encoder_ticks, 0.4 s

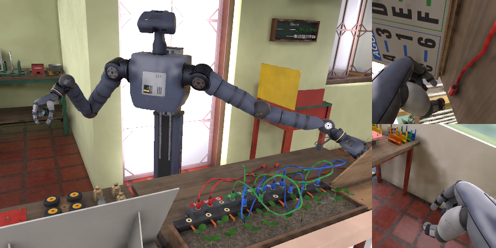R joints -11 37 32 140 31 -89 51, 419 -413 165, 36 16 -92, 74 -65 17, 15, tips 15 25 124, 15 68 126, 6 43 74, -10 40 66, -21 39 59. L joints -23 59 86 26 51 -28 -85, 19 999 46, -38 62 -69, -81 -58 -8, 14, tips 15 -26 125, 15 -68 125, 6 -43 74, -10 -40 66, -21 -39 59. Torso joints 669. Base. Camera 1451 557 611, -91 -26 -32, -29 96 4
1921,2466,2411,3639,2395,1039,2629,15,15,25,124,15,68,126,6,43,74,-10,40,66,-21,39,59,1783,2719,3023,2347,2629,1734,1086,14,15,-26,125,15,-68,125,6,-43,74,-10,-40,66,-21,-39,59,669,0,0,2048

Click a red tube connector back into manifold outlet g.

1921,2466,2410,3639,2394,1039,2629,15,15,25,124,15,68,126,6,43,74,-10,41,65,-21,39,59,1794,2731,3026,2311,2654,1746,1040,15,15,-26,125,15,-68,125,6,-43,74,-10,-40,67,-20,-39,59,669,0,0,2048
